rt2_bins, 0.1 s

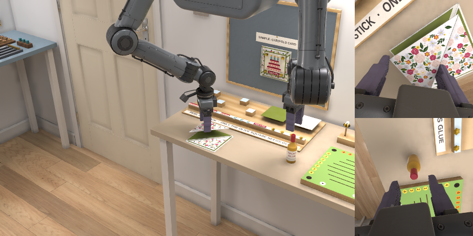R 162 -183 157, 0 0 -100, 100 0 0, 50. L 143 189 46, 0 0 -100, -69 -72 0, 82. Base. Camera -1146 -764 963, 67 57 -48, 63 -77 -4

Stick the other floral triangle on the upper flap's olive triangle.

0 128 128 128 128 128 128 119 128 128 127 128 128 128 34 128 128 128
